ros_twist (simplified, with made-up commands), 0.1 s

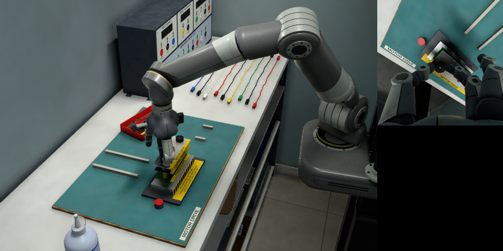R 581 185 151, 0 -1 -100, 55 -84 1, 24, tips 0 -25 175, 30 95 176, 0 23 178, -30 95 176. Base. Camera 207 1214 992, 23 -80 -55, -96 -27 -1

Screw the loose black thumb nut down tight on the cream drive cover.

twist: {linear: {x: 0.002, y: -0.002, z: 0.006}, angular: {x: 0.00, y: 0.00, z: 2.15}}
gripper: {position: 0.030}
thumb: {thumb_x: 0.000, thumb_y: -0.012, thumb_z: 0.000}
index: {index_x: 0.000, index_y: 0.000, index_z: 0.000}
middle: {middle_x: 0.000, middle_y: 0.010, middle_z: 0.001}
ring: {ring_x: 0.000, ring_y: 0.000, ring_z: 0.000}
cmd_vel: {linear: {x: 0.000, y: 0.000}, angular: {z: 0.00}}
